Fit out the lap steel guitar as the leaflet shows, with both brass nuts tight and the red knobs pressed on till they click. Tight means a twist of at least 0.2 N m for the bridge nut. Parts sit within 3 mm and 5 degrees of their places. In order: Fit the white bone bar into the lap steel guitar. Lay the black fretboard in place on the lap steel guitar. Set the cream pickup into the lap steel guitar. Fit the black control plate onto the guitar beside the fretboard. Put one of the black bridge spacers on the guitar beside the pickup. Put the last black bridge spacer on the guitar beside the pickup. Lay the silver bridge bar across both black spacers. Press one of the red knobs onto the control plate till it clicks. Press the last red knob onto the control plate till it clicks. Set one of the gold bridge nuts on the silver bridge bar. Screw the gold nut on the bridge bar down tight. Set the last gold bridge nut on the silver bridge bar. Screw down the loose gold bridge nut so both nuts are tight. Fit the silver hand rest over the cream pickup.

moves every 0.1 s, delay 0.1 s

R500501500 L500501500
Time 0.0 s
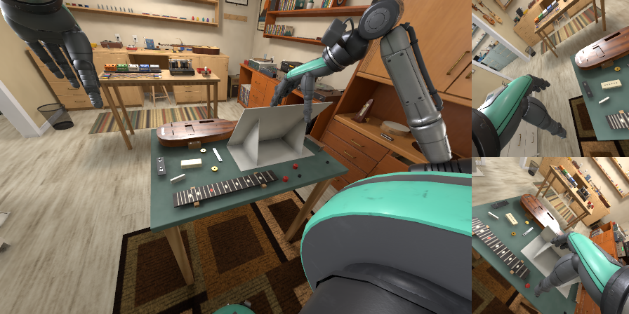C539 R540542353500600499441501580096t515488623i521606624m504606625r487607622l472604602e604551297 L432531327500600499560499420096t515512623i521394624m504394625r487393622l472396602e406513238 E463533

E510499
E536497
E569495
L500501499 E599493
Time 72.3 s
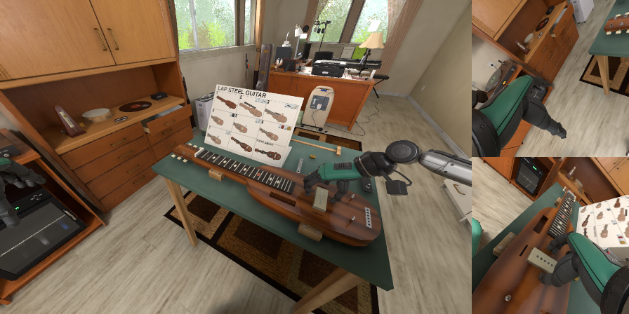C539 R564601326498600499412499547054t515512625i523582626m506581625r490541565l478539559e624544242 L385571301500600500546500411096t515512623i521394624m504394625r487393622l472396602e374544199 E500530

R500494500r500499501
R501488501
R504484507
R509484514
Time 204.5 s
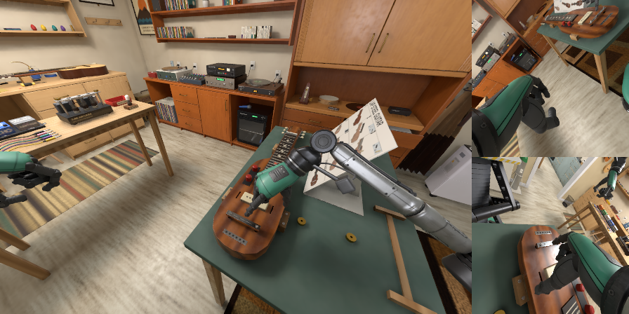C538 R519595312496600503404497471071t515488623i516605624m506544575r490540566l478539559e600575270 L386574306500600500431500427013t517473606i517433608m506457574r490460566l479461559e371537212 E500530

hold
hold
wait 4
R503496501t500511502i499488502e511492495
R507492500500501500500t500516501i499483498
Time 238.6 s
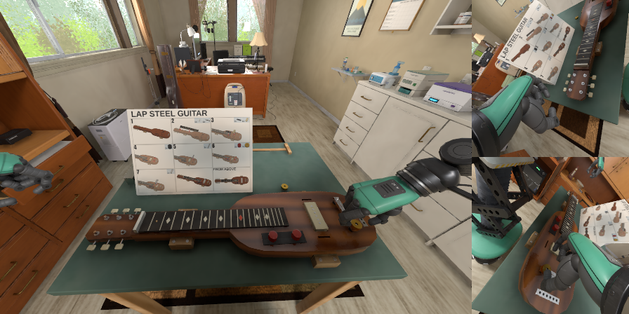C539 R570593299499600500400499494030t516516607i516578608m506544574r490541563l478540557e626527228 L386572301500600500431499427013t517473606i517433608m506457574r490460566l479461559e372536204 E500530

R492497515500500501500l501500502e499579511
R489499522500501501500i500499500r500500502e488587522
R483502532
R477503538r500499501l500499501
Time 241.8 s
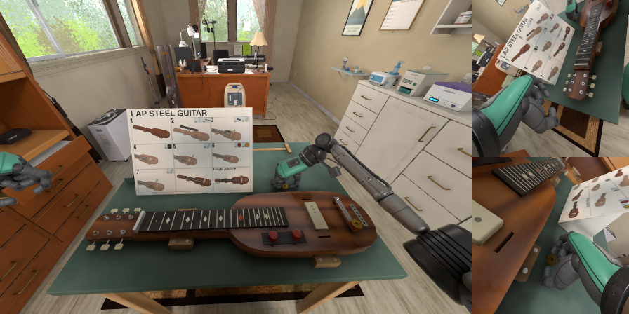C539 R543619347499600501400499495015t517524606i517565608m506543574r490540566l478539559e590576272 L386572301500600500431500427013t517473606i517433608m506457574r490460566l479461559e372536204 E500530

Rt501504500i501495500
Rt500504500i500499500
Rt500501499i500498499
Rt500503498i501496498m500500498r500501498l501500498
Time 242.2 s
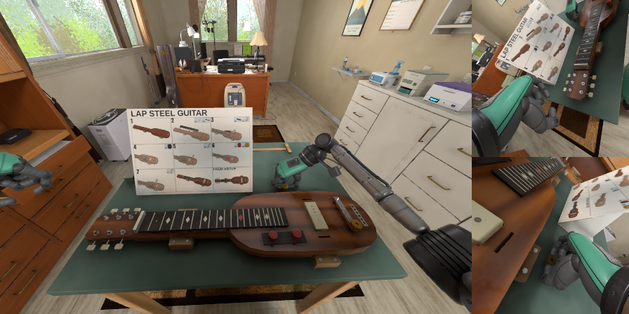C539 R542619347499600501400499495011t517527606i518563608m506543574r490540566l478539559e590576272 L386572301500600500431500427013t517473606i517433608m506457574r490460566l479461559e372536204 E500530

Rt500505498i501494497m500500497r500500497
R500499500m500500497r500500497l501501497
R500493500t500505498i501492497m500500497r500500497
R501486499m500500497r500500497l501500498
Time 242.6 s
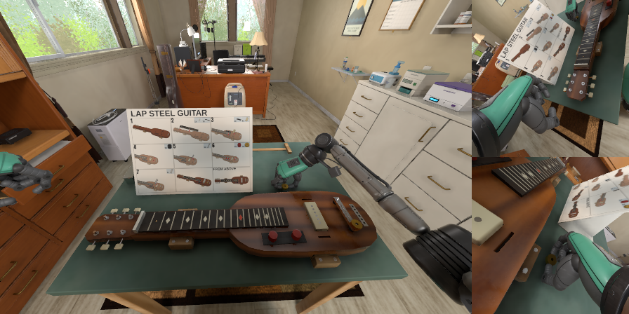C539 R543618347499600501400499495009t518528606i518563608m506543570r490540563l479540556e591576272 L386572301500600500431499427013t517473606i517433608m506457574r490460566l479461559e372536204 E500530

R502480498i501493497m500500497r500500497l500500498
R505477495
R511476490i501492497m500500497r500500497l500500498e515492493
R517477484
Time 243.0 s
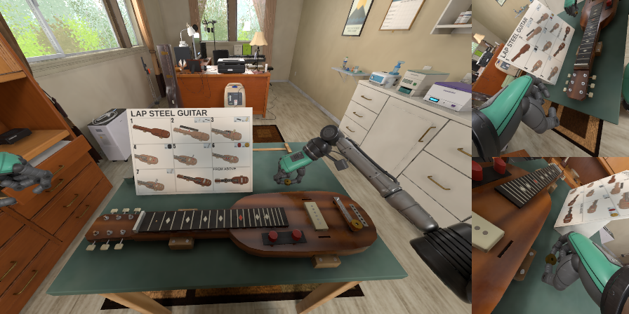C539 R545609345499600501400499495009t518529606i518563608m506543567r490540560l479540554e594574271 L386572301500600500431500427013t517473606i517433608m506457574r490460566l479461559e372536204 E500530

R524479478m500500497r500501497l500501498
R530482473
R533483471m500501498l500501498
R533483470r499501499l500501499
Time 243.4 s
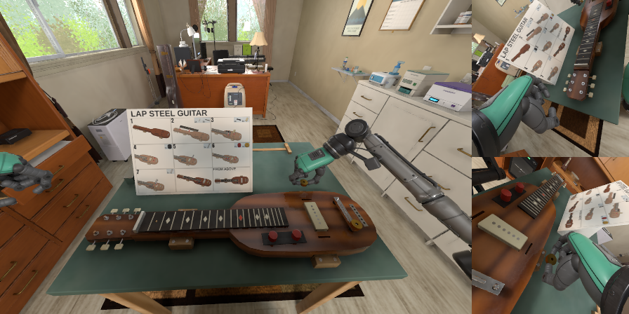C539 R559600332499600502400499495009t518529606i518563609m506544564r490541557l478541551e605571261 L386572301500600500431500427013t517473606i517433608m506457574r490460566l479461559e372536204 E500530

R531484472
R528487475
R523492479m500501499r500502499
R518496484
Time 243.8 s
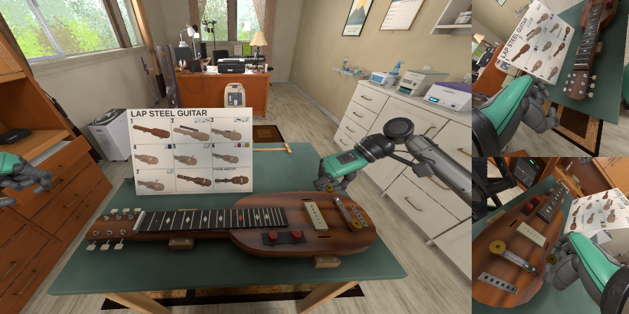C539 R570595322499600502400499495010t518529606i518563609m506545563r490543556l478542551e615566250 L386572301500600500431500427013t517473606i517433608m506457574r490460566l479461559e372536204 E500530

R512502490
R506505495
R502505498
hold
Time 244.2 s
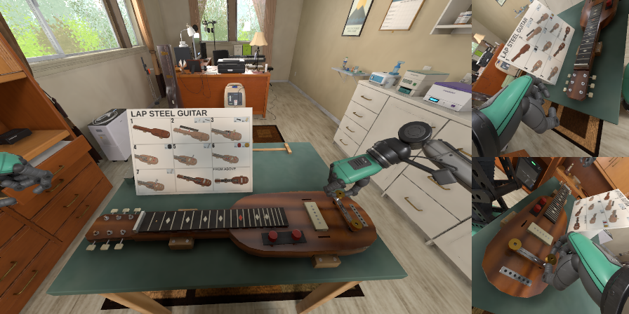C539 R572597320499600501400499495010t518529606i518563609m506545562r490543556l478542551e617565246 L386572301500600500431500427013t517473606i517433608m506457574r490460566l479461559e372536204 E500530

hold
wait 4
R501500501500500501500
R502500501501500502500
R503501502501500502500
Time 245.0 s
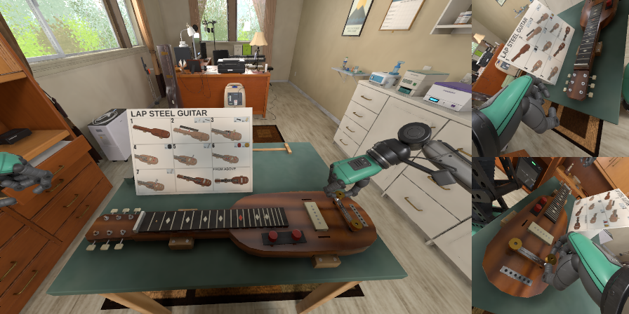C539 R573597321498600501400498495010t518529606i518563609m506545562r490543556l478542551e617565246 L386572301500600500431500427013t517473606i517433608m506457574r490460566l479461559e372536204 E500530

R504502502501500503500
R503503501
R501504500
R500504500t499503499i502491496
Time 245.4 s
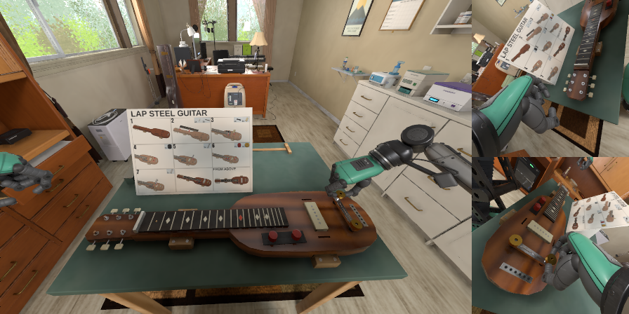C539 R574598321495600502400495495010t518529606i518563609m506545562r490543556l478542551e617566245 L386572301500600500431500427013t517473606i517433608m506457574r490460566l479461559e372536204 E500530

R500503500
R500502500
R500502500
R500503500
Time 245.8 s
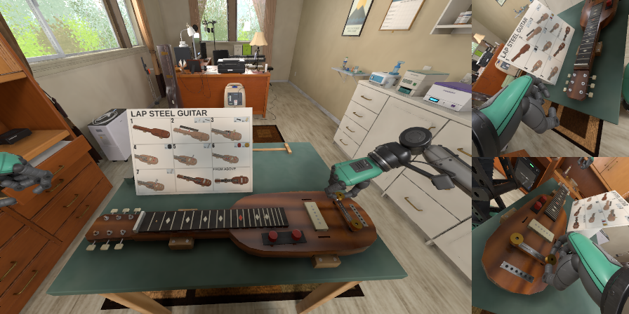C539 R574599321495600502400495495010t517529607i518563608m506545562r490543556l478542551e617566245 L386572301500600500431500427013t517473606i517433608m506457574r490460566l479461559e372536204 E500530

R500503500
R501502500
R501501500
hold
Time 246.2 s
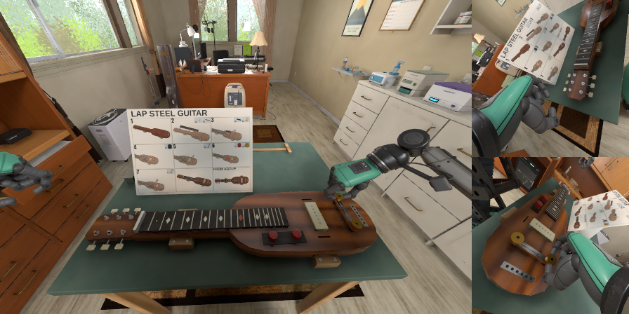C539 R574600321495600502400495495010t517529607i518563609m506545562r490543556l478542551e617566245 L386572301500600500431500427013t517473606i517433608m506457574r490460566l479461559e372536204 E500530

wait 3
Rt500502499i500496498
Rt501500500i500499500
Rt500499500i500501500
R500500500t499498500i500501500
Rt499497500i500501500
Rt500496500i500502500
Rt500495500i499506499m500499504r500498504l501498502
Rt500498500m500498507l501497503
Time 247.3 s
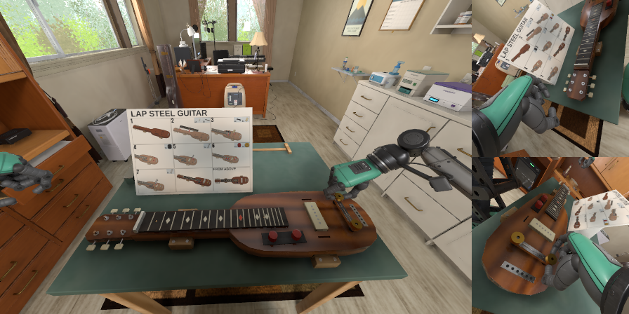C539 R574601321495600502400495495016t517525607i518566609m506545563r490543556l478542551e617566245 L386572301500600500431500427013t517473606i517433608m506457574r490460566l479461559e372536204 E500530

Ri499503499m500498507r500498507l500498505
Rm500500507l500499504
R500500501m500500505
R500500503r500500502l501500502
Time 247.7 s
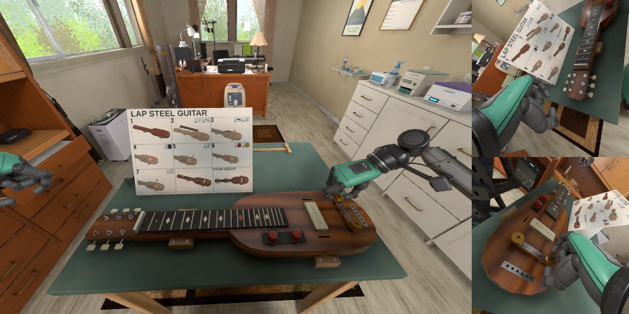C539 R574601321495600502400495495018t517523607i517571608m506543572r490541563l478539557e617566245 L386572301500600500431500427013t517473606i517433608m506457574r490460566l479461559e372536204 E500530

R499500507499500499500r500500502
R499500512498500498500m500500501r500500502l501500502
R498501514498500497500
R498501514l500500501
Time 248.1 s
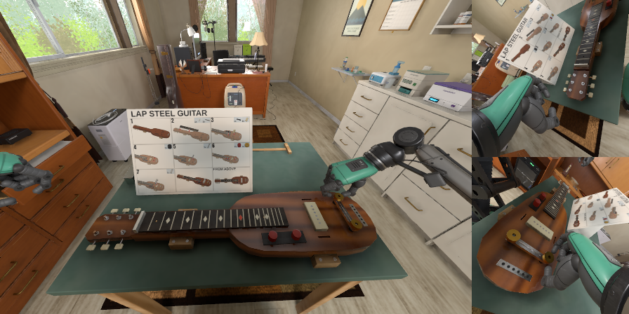C539 R573601326497600500400497495018t517524607i517571608m506543574r490541565l479539559e614568251 L386572301500600500431499427013t517473606i517433608m506457574r490460566l479461559e372536204 E500530

R499501510500501498500
R500500505
R500499501500500500500
hold
